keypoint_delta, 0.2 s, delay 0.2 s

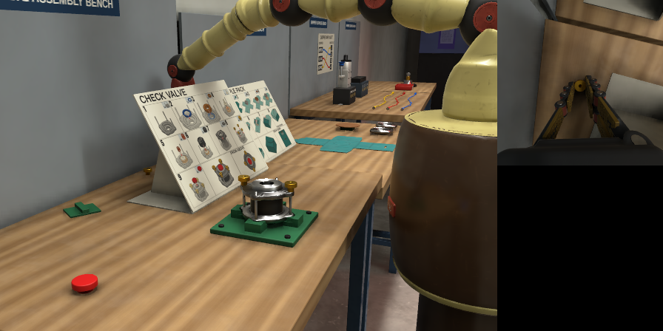R -191 362 1471, 2 99 14, 99 0 -16, 23. Base. Camera 390, 0 26 97, 100 0 0

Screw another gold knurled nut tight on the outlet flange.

R499451499523500497478500504
